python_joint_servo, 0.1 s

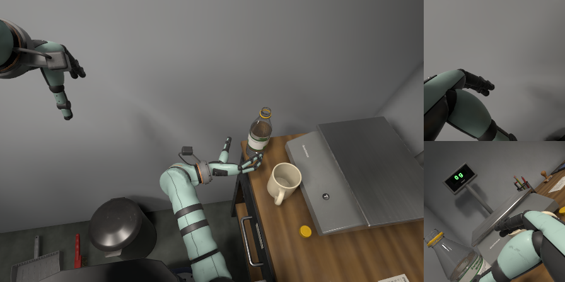R joints 6 0 -13 97 50 116 -48, 415 -350 137, 73 -68 0, -68 -73 1, 81, tips 13 -10 103, 18 89 104, 3 90 105. L joints 132 42 -89 112 118 -94 126, 405 -22 404, 0 0 -100, -100 0 0, 81, tips 13 10 103, 18 -89 104, 3 -90 105. Torso joints 292. Camera 82 -214 681, 56 -8 -83, -14 -99 0
right.servo_j([0.111, -0.006, -0.218, 1.693, 0.877, 2.016, -0.830])
right.gripper.move(0.081)
right.move_thumb(0.013, -0.010, 0.103)
right.move_index(0.018, 0.089, 0.104)
right.move_middle(0.003, 0.090, 0.105)
left.servo_j([2.295, 0.741, -1.548, 1.949, 2.062, -1.635, 2.197])
left.gripper.move(0.081)
left.move_thumb(0.013, 0.010, 0.103)
left.move_index(0.018, -0.089, 0.104)
left.move_middle(0.003, -0.090, 0.105)
torso.move(0.292)

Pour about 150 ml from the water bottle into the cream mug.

right.servo_j([0.166, -0.021, -0.189, 1.616, 0.815, 2.117, -0.859])
left.servo_j([2.294, 0.741, -1.549, 1.949, 2.062, -1.634, 2.197])
